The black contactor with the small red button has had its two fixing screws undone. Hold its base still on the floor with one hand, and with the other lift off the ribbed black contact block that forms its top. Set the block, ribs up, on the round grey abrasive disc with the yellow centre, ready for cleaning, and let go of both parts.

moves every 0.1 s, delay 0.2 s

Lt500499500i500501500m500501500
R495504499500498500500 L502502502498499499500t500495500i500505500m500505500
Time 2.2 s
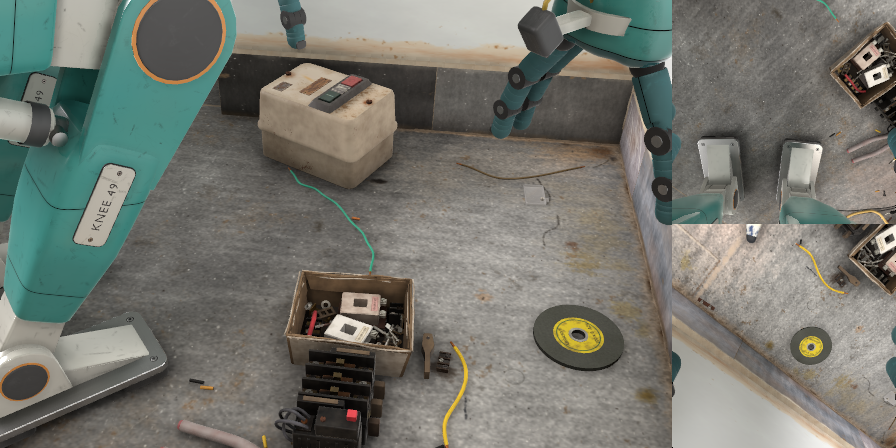C538 R546580374500600501442500581126t500425646i512574647m488574647e537462330 L479580442500600499559500419126t500575645i512426647m488426647e458527515

R488510498500494500500 L506505506495498497500
R479517497500490500500 L510508510491496495500t500495500i500505500m500505500
R472522497500487500500 L512511513488494493500t500496500i500504500m500504500
R468525497500485500500 L514513515487494491500t500496500i500505500m500505500
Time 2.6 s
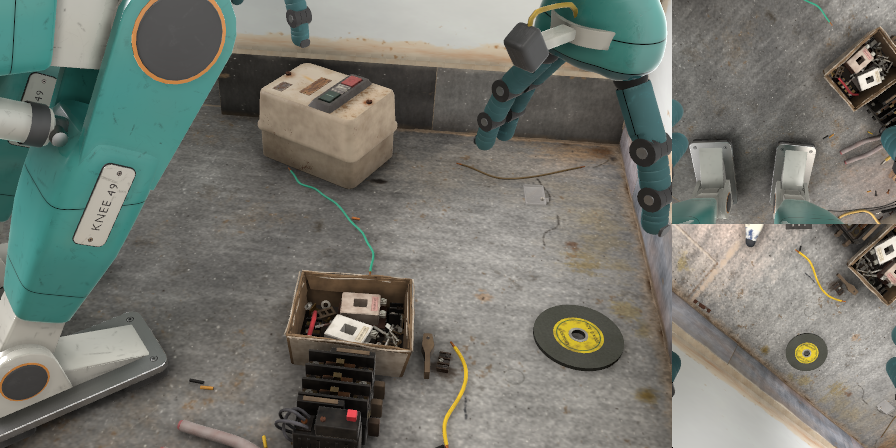C538 R542583373500600500437500577126t500425646i512574647m488574647e535465327 L481581444503600494561493421122t500570646i512431647m488431647e456528517

R468526496500484500500 L515514516487494491500i500504500m500504500
R510491503500505500500 L501500499499500500500t500497500i500504500m500504500
Li500504500m500504500
L500500500t500497500i500504500m500504500
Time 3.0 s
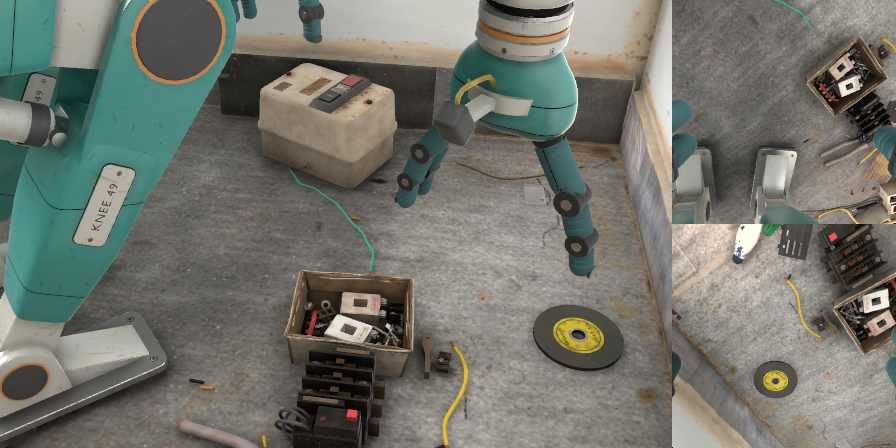C538 R530593371499600501423499564126t500425646i512574647m488574647e528481319 L483583445508599486563484424112t500566646i512437647m488437647e449528523

R500501500 Lt500497500i500504500m500504500
Lt500497500i500504500m500504500
Lt500497500i500504500m500504500
Lt500497500i500504500m500504500
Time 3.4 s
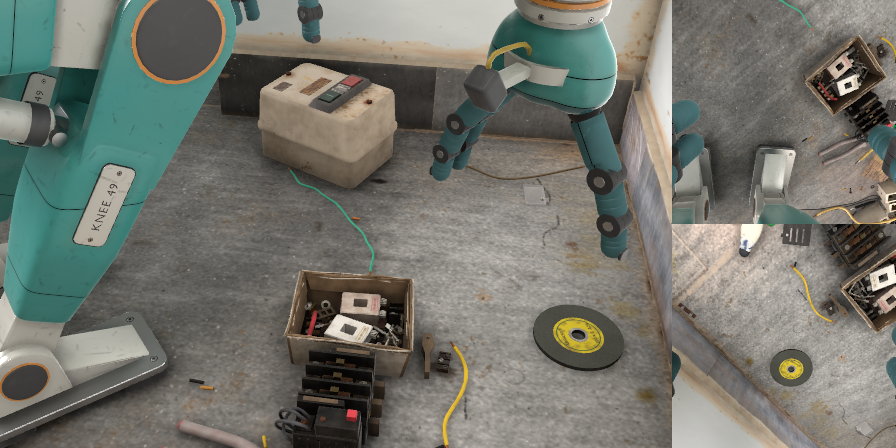C538 R536588372500600501430499571126t500425646i512574647m488574647e531474322 L483583445508599485563484424103t500562646i512442647m488442647e449528523

Lt500497500i500504500m500504500
Lt500497500i500504500m500504500
Lt500496500i500504500m500504500
Lt500496500i500504500m500504500
Lt500496500i500505500m500505500
Lt500496500i500505500m500505500
Lt500496500i500505500m500505500
Lt500496500i500505500m500505500
